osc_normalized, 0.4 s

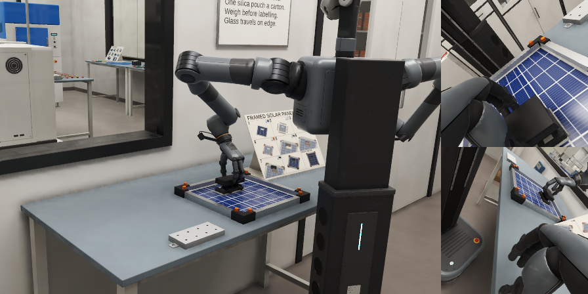R 297 -294 75, 0 0 -100, -9 100 0, 39, tips 17 19 124, 26 75 125, 6 74 125, -13 40 66. L 304 302 66, -2 1 -100, 87 50 -2, 48, tips 16 -13 124, 26 -77 125, 6 -78 125, -13 -42 57. Base. Camera -1377 763 620, 94 -23 -24, -23 -97 4

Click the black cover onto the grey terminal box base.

[0.000, 0.000, 0.000, 0.000, 0.000, 0.000, 0.18, 0.000, 0.000, 0.000, 0.000, 0.000, 0.000, 0.000, 0.000, 0.000, 0.000, 0.000, 0.000, 0.014, 0.012, -0.040, 0.001, -0.035, 0.020, 0.32, 0.009, -0.003, -0.005, 0.000, 0.000, 0.000, 0.000, 0.006, 0.000, 0.000, 0.000, 0.000, 0.000, 0.000, 0.000]
